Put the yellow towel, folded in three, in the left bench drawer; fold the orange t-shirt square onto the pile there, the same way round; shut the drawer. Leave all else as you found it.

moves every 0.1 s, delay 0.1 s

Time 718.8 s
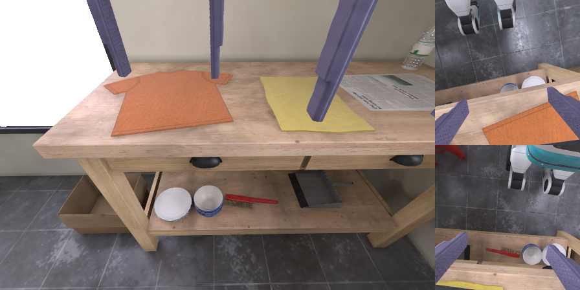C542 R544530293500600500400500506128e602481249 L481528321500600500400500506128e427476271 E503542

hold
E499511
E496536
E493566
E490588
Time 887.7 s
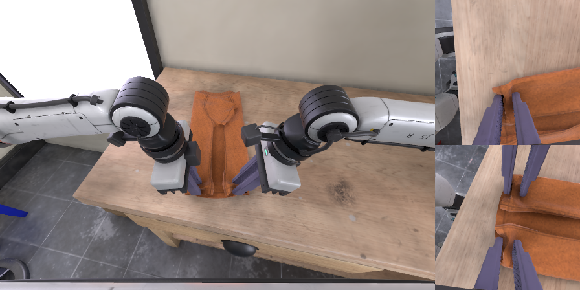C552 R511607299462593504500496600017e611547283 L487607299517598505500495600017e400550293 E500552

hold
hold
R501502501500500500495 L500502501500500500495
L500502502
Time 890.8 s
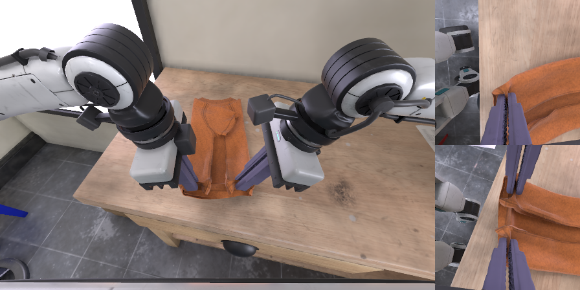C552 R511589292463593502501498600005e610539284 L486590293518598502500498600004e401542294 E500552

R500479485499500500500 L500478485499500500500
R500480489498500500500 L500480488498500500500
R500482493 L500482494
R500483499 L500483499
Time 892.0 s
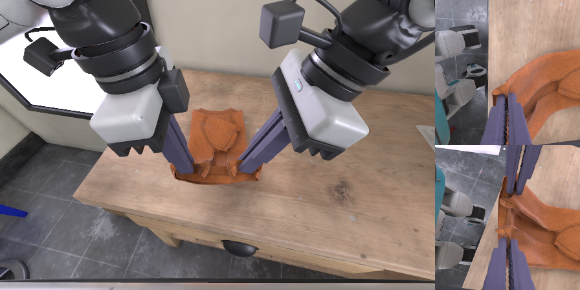C552 R511570292463593499500501600005e608528286 L486570293518598499500501600004e404531296 E500552

R500497515499500500500 L500496515499500500500
R500497516499500500500 L500497517499500500500
R500497518499500500500 L500498518499500500500
R500497519499500500500 L500498519499500500500e500496500
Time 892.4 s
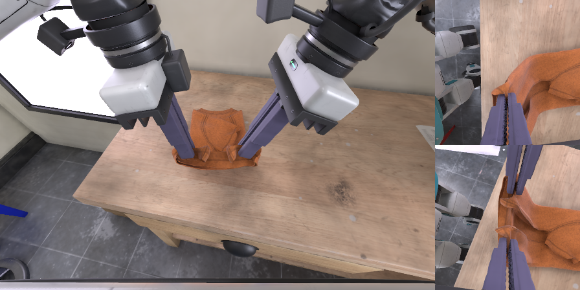C552 R511568299463593497500503600005e607529287 L486569299518598497500503600004e405531296 E500552

R500498520499501500500 L500498520499500500500e499491499
R500499520499501500500 L500498520499500500500e500489499
R500499520499500500500 L500498520e501494500
R500498519499500500500 L500498519499500500500e505497502
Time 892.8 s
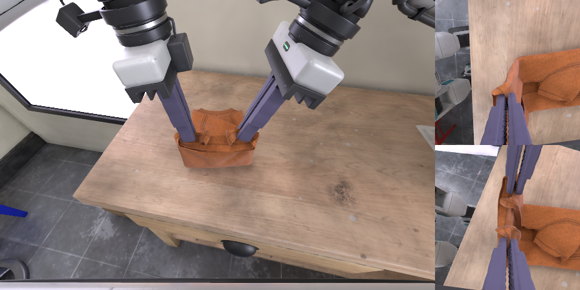C552 R511567308463593495501505600005e604529289 L486568308518598495500505600004e406528296 E500552

R500499519499500500500 L500499519
R500500519 L500500519
R500500516 L500500517500500500500
R500500509500500500500 L500500510
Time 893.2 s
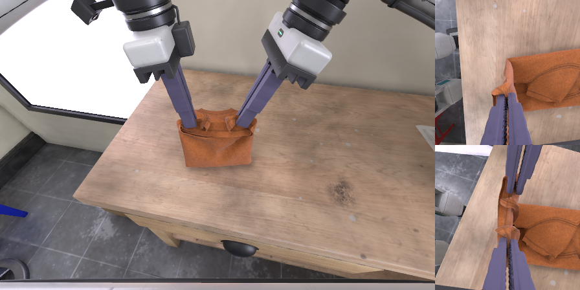C552 R511567316463593494500507600005e601529291 L486568317518598493500507600004e408528297 E500552

R500500503
hold
hold
hold
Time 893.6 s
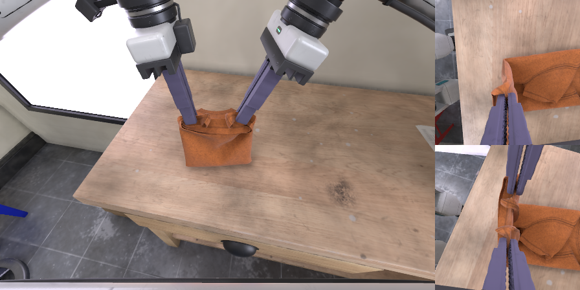C552 R511567318463593494500507600005e600529291 L486568318517598493501507600004e409528298 E500552

R500500500499500500500
hold
R500500500 L500499501
hold
L500500500
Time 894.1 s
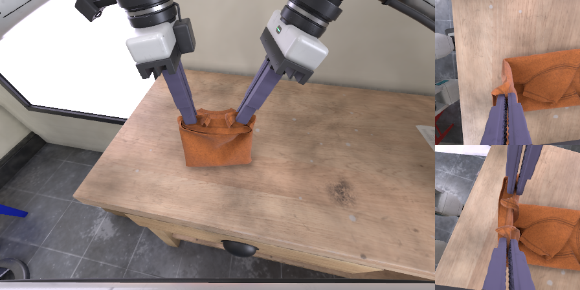C552 R511567318463592493500507600005e600529292 L486567318518598493501507600004e409528298 E500552

hold
hold
R500502506 L500502506499500500500
R500505512 L500505512
R500507515499500500500 L499507515
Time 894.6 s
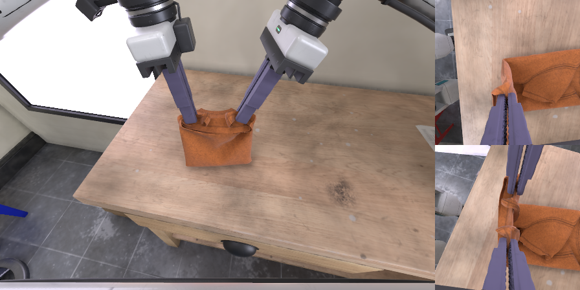C552 R511567319463592493500507600005e600530292 L486568319518598493501507600004e409528298 E500552

R499508516 L499507516
R499508517 L499508517499500500500
R500508518499501500500 L500509518
R500509519 L500510519
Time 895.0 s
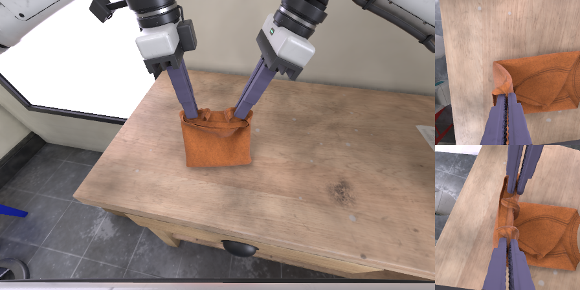C552 R511570326463592492500508600005e597531294 L486571326518598491501509600004e412530299 E500552

R500511519 L499510519500500500500
R499512518500500500500 L499511519
R499512519499500500500 L500512519499499500500
R500512519499500500500 L500513518
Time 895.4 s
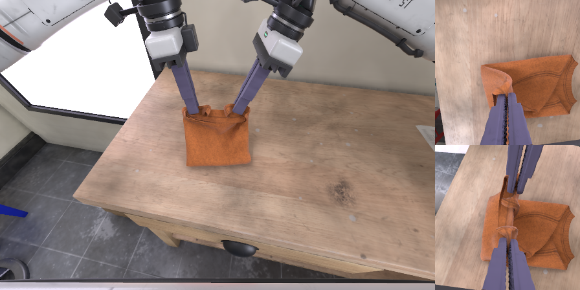C552 R511575334463592491501510600005e593533296 L486575335517598490501510600004e415532300 E500552

R500514518499500500500 L500514518500500500500
R500515518 L500515519500500500500
R500516519 L500515519499500500500e512502503
R500516518499500500500 L500516518e512503503
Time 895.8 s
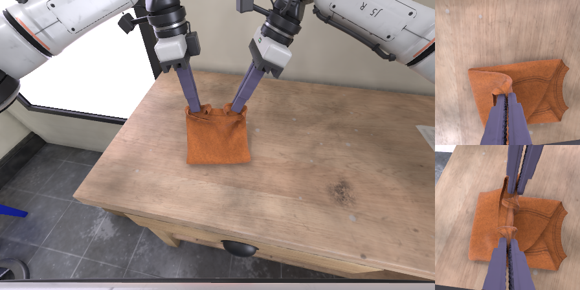C552 R511581343463592489500512599005e588536298 L486582343518598489500511599004e420534302 E500552

R500517517 L500517517500500500500e513504504
R500516515 L500517516
R500515514500500500500 L500516515500500500500
R500515513 L500515512499500500500
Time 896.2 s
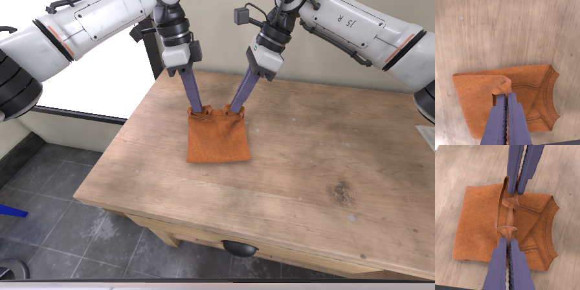C552 R511589350462592488500513599005e582538300 L486589350518598487500513599004e425536303 E500552

R500514511499501500500 L500513511
R500513510 L500512510
R500512509 L501511509
R500510508 L500511508
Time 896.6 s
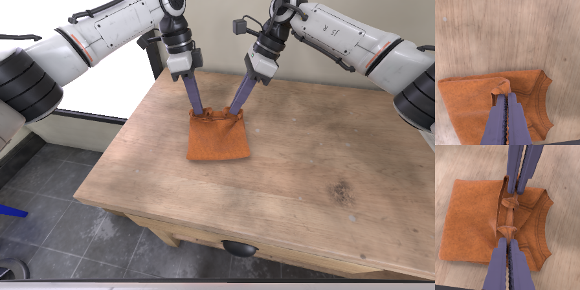C552 R511595355462592487501514599005e577541301 L486595355518597486501514599004e431538304 E500552

R500510507 L500510507
R500509506 L500509506
R500508505 L500508505
R500507504 L500507504
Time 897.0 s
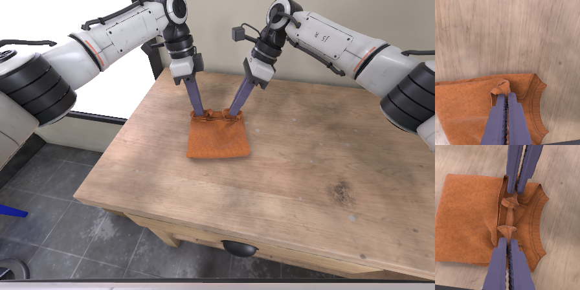C552 R511599358462592487501514599005e574542302 L486600359518597486500514599004e435540304 E500552

R500506503 L500506504
R500504502
L500501500
hold
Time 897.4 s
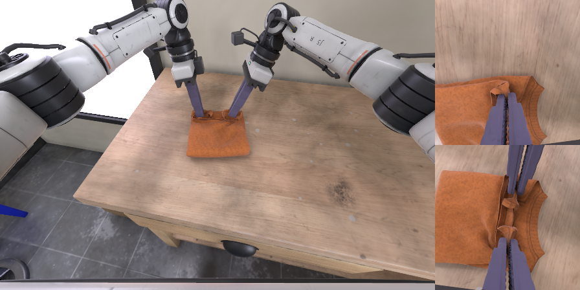C552 R511602360462592487501514599005e572543302 L486602360518597486500514599004e437540304 E500552

hold
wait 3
R500500501
hold
hold
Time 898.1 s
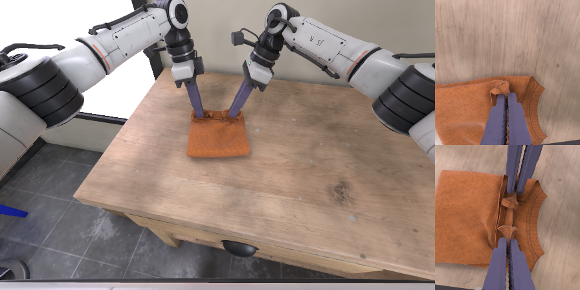C552 R511602360462592487501514599005e572543302 L486602360518597486500514599004e437540304 E500552

hold
R500499500500499500510 L500500500500500500510
R500499500500499500504 L500499500500500500505
R500499500500500500511 L500499501500500500512
R500499500 L500499501
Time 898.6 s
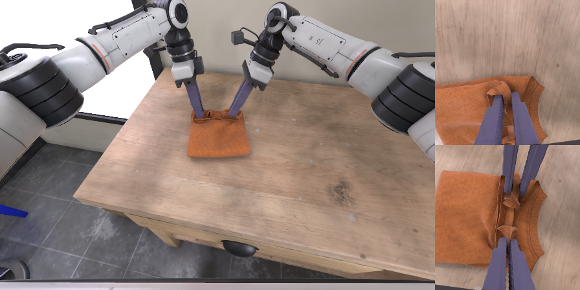C552 R511602360462592487500514599005e571543302 L486602360518597486500514599014e437540304 E500552

R500498500500500500512 L500498500500500500512
R500498500501500500500 L500498500501500500500
R500498500502500500511 L500498500502500500514
R500497500503500500500 L500497499503500500500
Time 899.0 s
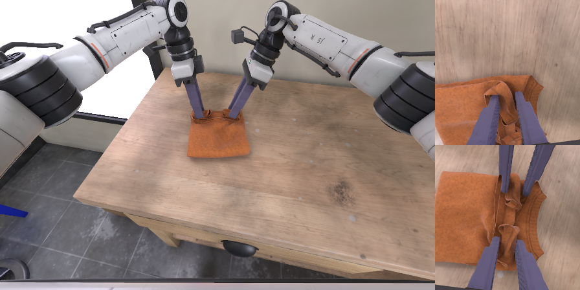C552 R511601360462592488500513599036e572542302 L486601360518598487500513599036e436540304 E500552

R500496499503500500512 L500496499503500500511
R500496498503500500500 L500496499503500500500
R500496498503500500511 L500496499503500500512
R500497499504500500500 L500497498503500500500
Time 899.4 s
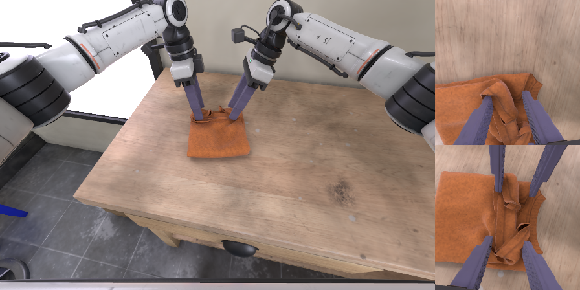C552 R511599359463592492500508600059e576542301 L486600360517598492500508600059e432540304 E500552

R500498499504500500506 L500498498504500500506
R501499499504500500500 L500499499505500500500
R500501499506500500500 L500501500506500500500
R500502499507500500500 L500502500507500500500e484498497
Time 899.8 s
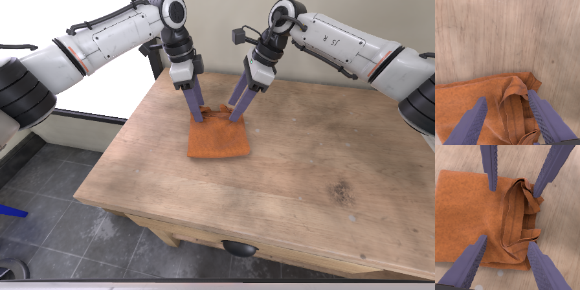C552 R511598359463593499500501600066e581542300 L486599359517599499500501600066e426540303 E500552

R500503500507500500500 L500503499507500500500
R500504500507500500500 L500503499507500499500
R500504500507500500503 L500505500507500499503
R500505500507500500500e512500495 L500505500506500500500
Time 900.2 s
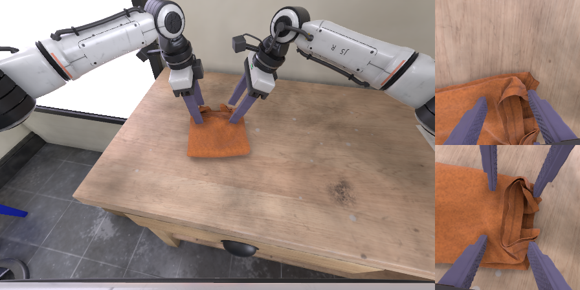C552 R511599359463592509500490599066e587543298 L486600359518598510500489599066e419540302 E500552

R500506500506500500504 L500505500506500500500
R500506499506500501500 L500506499506500500500
R500505499505500501500 L499506499505500500500
R500502500502500500500
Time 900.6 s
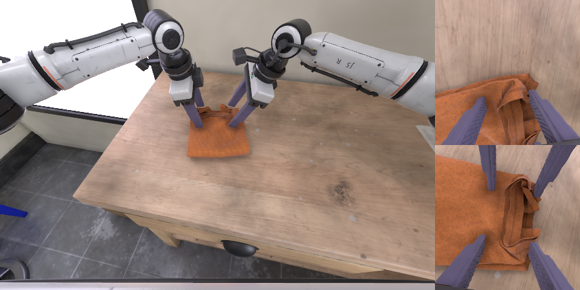C552 R511602359463591519501480598070e592544296 L486603359518596520500480598069e415542300 E500552

hold
R500500500
hold
hold
hold
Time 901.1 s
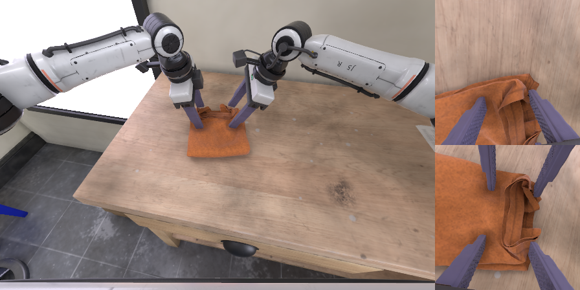C552 R511602359463591519500479598070e592544296 L486603359518596521500479598069e414542300 E500552

R500500502 L500500503
R500500505 L500500505
R500500507501500500500 L500500507
R500501507 L500500507501500500500
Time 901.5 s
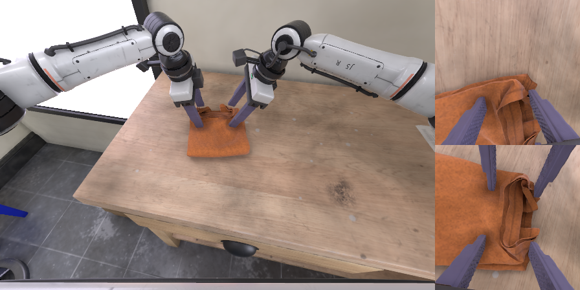C552 R511602360463591519500480598070e592544296 L486603360518596520500479598069e415542300 E500552

R500501507 L501500507
R500500508501500500500 L500500508501500500500
R499500508 L500500508501500500500
R500500508501500500500 L500500508
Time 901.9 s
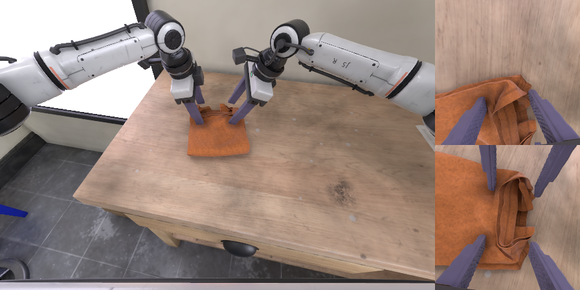C552 R511602363463591520500478598070e590544297 L486603363518596521500478598069e416542301 E500552

R500499508501500500500 L500499508502500500500
R500499509502500500500 L500499509
R500498509 L500499509502500500500
R500498509502500500500 L501498509
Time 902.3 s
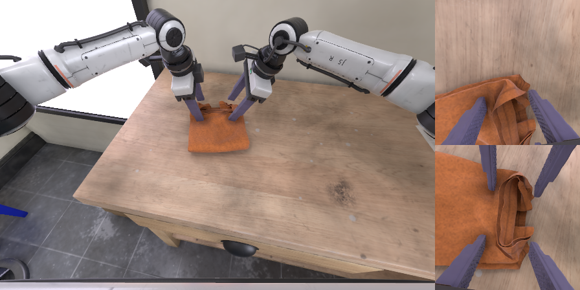C552 R511602367463590522500476597070e588544298 L486603367518596523500476597069e418542301 E500552

R500499509 L500498510501500500500
R500500510502500500500 L500499510502500500500
R500500511 L500500510
R500500512501500500500 L500501511502500500500
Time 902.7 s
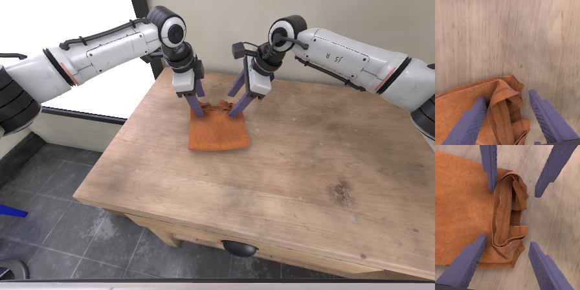C552 R511602371463590524500474597070e586544298 L486602371518595526501474597069e420542302 E500552

R500500512502500500500 L500501513
R500501512 L499501513
R500501512 L500501511502500500500
R500501511501501500500 L500500510
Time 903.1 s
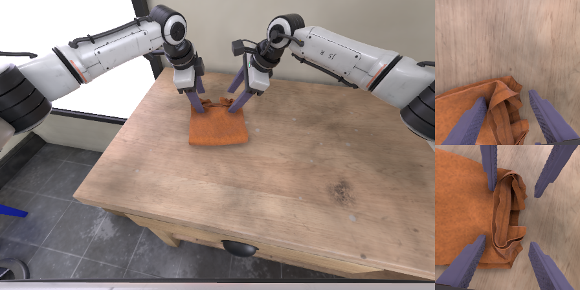C552 R511602377463589525500473596070e582544300 L486602377518595527501473596069e424542303 E500552

R500500508502500500500 L500500509
R500498507 L501497507
R500494505 L500494505
R500491503 L499491504
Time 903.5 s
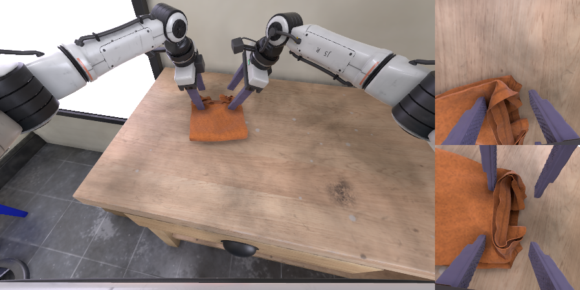C552 R511601380462589527500471596070e580544300 L486602380518594528501471596069e426542303 E500552

R500489500499500500500 L500489500
R500487496498500500497 L501488495499500500497
R500486491498501500500 L500486490498499500500
R500485486498501500496 L500485486497500500500
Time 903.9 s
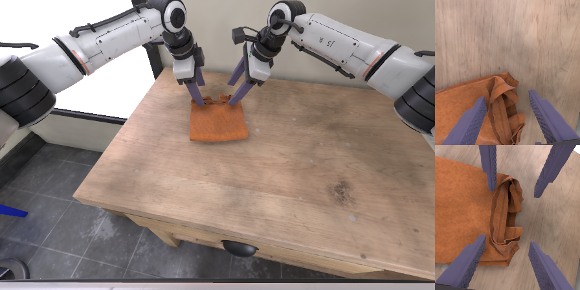C552 R511596379463589525500473596070e579542301 L486597379518595527500472596069e427540303 E500552

R500484483498500500500 L500484483497500500500
R500485482498499500500 L499485483498500500500
R500492488498499500500 L499491489e492493499
L500498496499500500500
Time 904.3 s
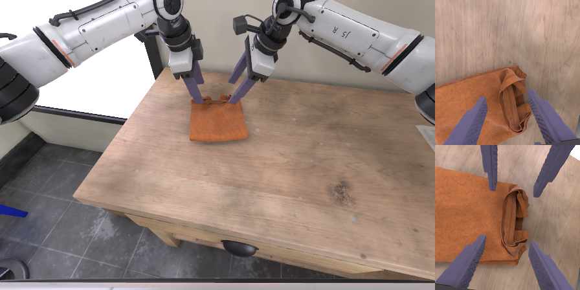C552 R511590372463590523500475597070e584539300 L486590373518595525500475597066e423537303 E500552

hold
hold
R500499500
hold
